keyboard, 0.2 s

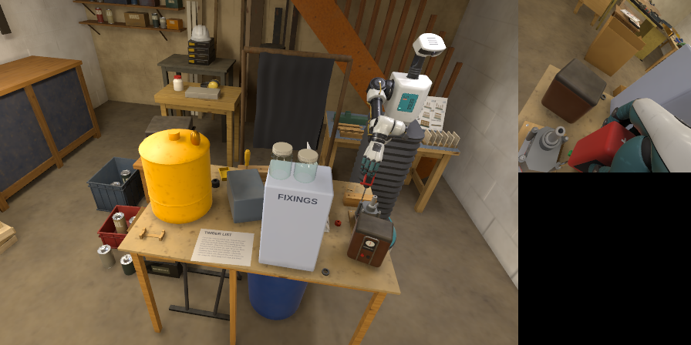R 560 731 1086, -2 100 0, -40 -1 -92, 36, tips 14 22 124, 20 72 125, 4 73 125, -13 65 122, -28 68 109. Base. Camera 1038, 3 57 82, 100 -5 0

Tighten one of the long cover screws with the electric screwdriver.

> f5 w1 x15
